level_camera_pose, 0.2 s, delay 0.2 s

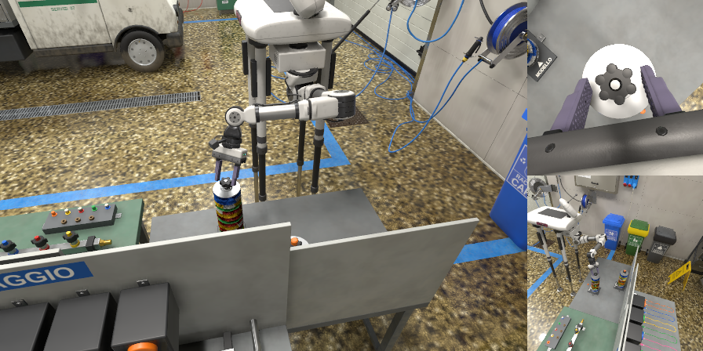R -147 747 861, -19 89 -41, -90 0 43, 56. Base. Camera 1079, -1 65 76, 100 2 0
R463687465481589459410500543056 B500500500

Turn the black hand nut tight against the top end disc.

R463687465492598482409500541056
